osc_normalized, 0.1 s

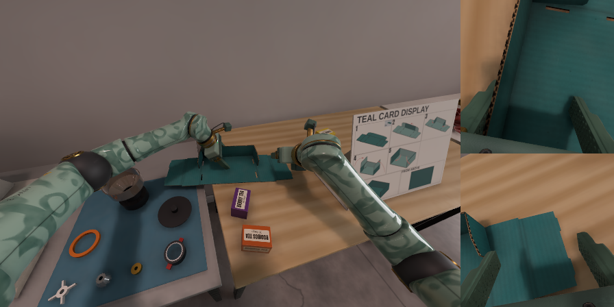R 614 -128 95, 70 10 -70, 15 -99 1, 85. L 639 97 23, 21 -45 -87, -97 -21 -13, 73. Base. Head 9 43. Camera 192 12 476, 72 11 -68, 15 -99 0

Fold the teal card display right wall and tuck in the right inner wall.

[0.060, -0.024, -0.075, 0.041, 0.006, -0.014, -0.13, 0.000, 0.000, 0.000, 0.000, 0.000, 0.000, -0.33, 0.000, 0.000, 0.000, 0.000, 0.000]
